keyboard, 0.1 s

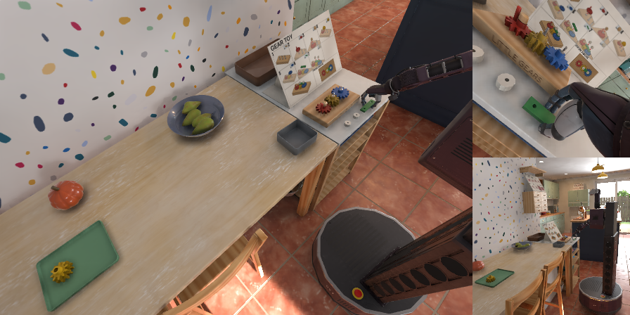R 529 795 833, -1 100 0, -66 -1 75, 26, tips 13 19 104, 20 58 106, 6 58 105, -8 34 48, -18 34 43. Base. Camera 809, -9 81 59, 99 11 0

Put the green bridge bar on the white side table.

> a1 r11 w1 z11 ring 0 -1 2 little 0 0 2
